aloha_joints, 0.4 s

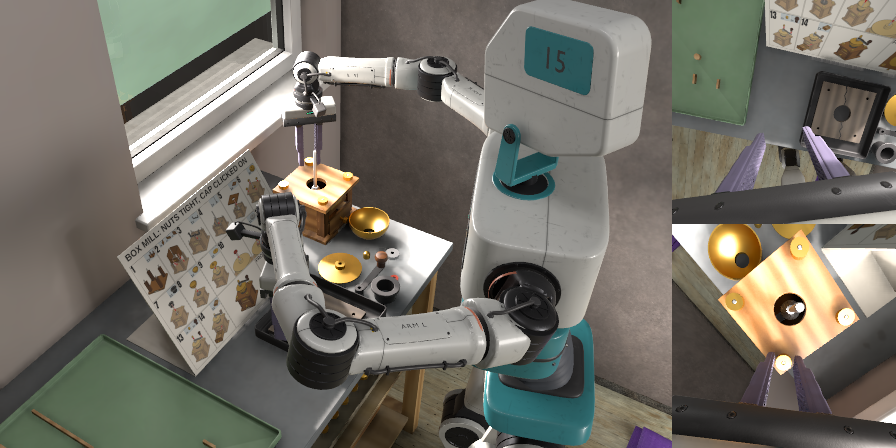R joints 90 49 -92 53 -89 88 -111, 571 -455 131, 0 0 -100, 90 44 1, 31. L joints 104 35 -98 102 -79 88 68, 450 139 197, 0 0 -100, 5 -100 0, 61. Torso joints 376. Base. Camera 140 1009 1215, 18 -74 -65, -97 -24 0
[1.818, 0.616, -1.711, 1.774, -1.370, 1.533, 1.194, 0.47, 1.566, 0.849, -1.607, 0.931, -1.546, 1.533, -1.942, 0.24, 0.376, 0.000, 0.000, 0.000]

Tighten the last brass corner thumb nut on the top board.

[1.818, 0.616, -1.711, 1.774, -1.370, 1.533, 1.194, 0.48, 1.557, 0.846, -1.588, 0.923, -1.555, 1.542, -2.702, 0.00, 0.376, 0.000, 0.000, 0.000]
